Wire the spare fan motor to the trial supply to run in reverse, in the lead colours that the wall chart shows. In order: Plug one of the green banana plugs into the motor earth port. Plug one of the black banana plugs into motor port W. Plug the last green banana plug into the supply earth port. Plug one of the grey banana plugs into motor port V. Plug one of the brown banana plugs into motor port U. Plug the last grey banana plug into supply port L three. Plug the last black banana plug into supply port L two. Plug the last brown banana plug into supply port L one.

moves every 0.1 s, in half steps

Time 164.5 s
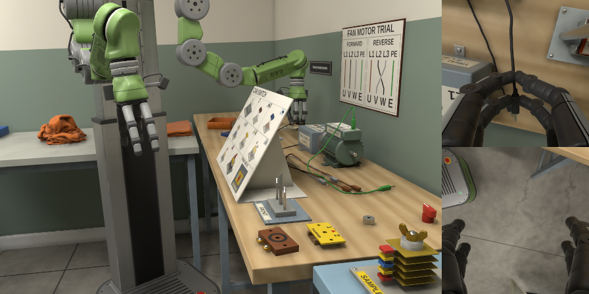C514 R454545454509600497542493410126t518426647i518574647m482574647r482426647e415504522 L579569642495599485470513594000t519504647i518494646m482490646r482511646e510517628

L516404458461466518500
L513416443461466518500
L510426433461466518500
L507434425461466518500
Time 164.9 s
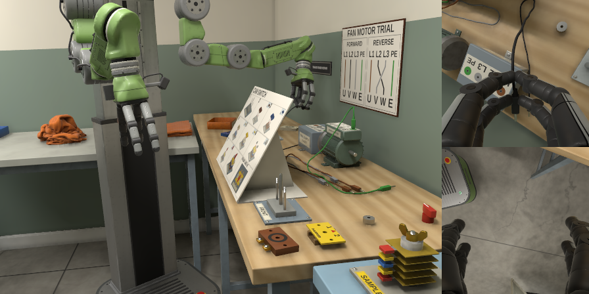C514 R455545454509600497542493410126t518426647i518574647m482574647r482426647e415504522 L583551630490590457446531578000t519504647i518494646m482490646r482511646e517500631

Re502502499 L506442421461466518500e507446500
L508452417460466520500
L510460413461466518500e497494492
L508468410461466518500e488520487
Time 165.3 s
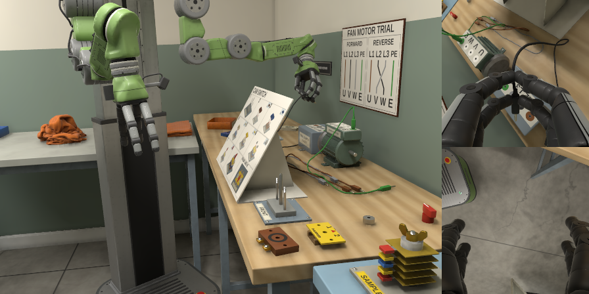C514 R455545454509600497542493410126t518426647i518574647m482574647r482426647e415505522 L585541614491576435427539556000t519504647i518494646m482490646r482511646e517493630

Re502496499 L510472408460466517500e481526484
L510476408460466517500
L510484408460466517500
L511490410460466517500
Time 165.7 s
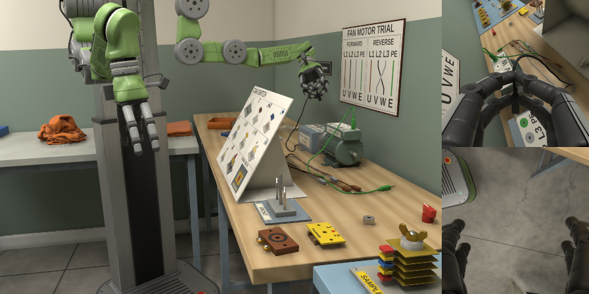C514 R455545454509600497542493410126t518426647i518574647m482574647r482426647e415504522 L588534592503552415411540521000t518504647i518494646m482490646r482511646e512498626

L514496411461466518500
L517504411461466518500
L519510414460466517500
L521516420460464517500t500463470
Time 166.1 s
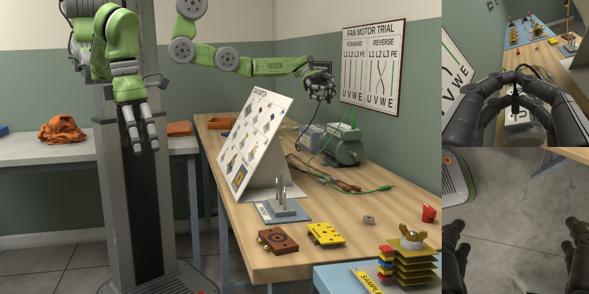C514 R454545454509600497542493410126t518426647i518574647m482574647r482426647e415504522 L593534573519528406405528489000t518503646i518494646m482490646r482511646e505505621

L524522425463464517500
L530530433463464517500
L535536442463466517500
L532536459471470514500
